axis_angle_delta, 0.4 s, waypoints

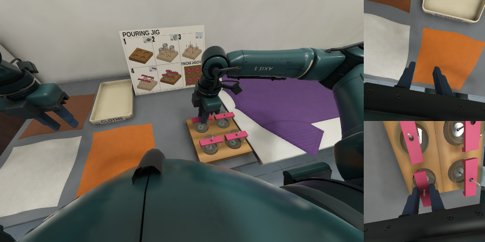R 380 -152 92, 0 1 -100, -100 -3 0, 22. L 381 280 162, 0 0 -100, 0 -100 0, 39. Base. Head -12 52. Camera 103 -15 447, 61 -12 -78, -20 -98 0

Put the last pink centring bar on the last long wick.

right position: 0.0 0.0 -0.6; gripper: 1.6
head: 0.1 0.0
